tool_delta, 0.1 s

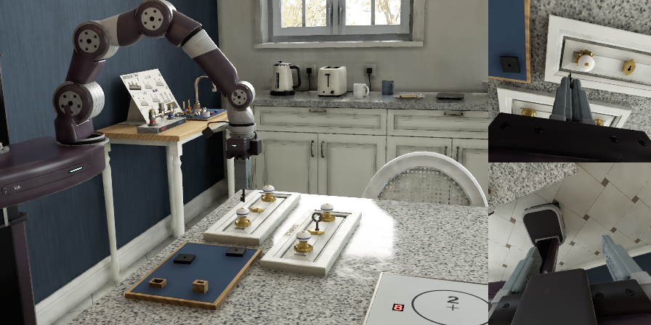R -483 265 956, 0 100 0, -50 0 -86, 94. L -15 409 1460, 0 100 0, 35 0 94, 4. Base. Camera 551, -1 24 97, 100 3 0

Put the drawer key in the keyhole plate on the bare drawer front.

R500500500500500500500 L506562500499500500496 B500500500
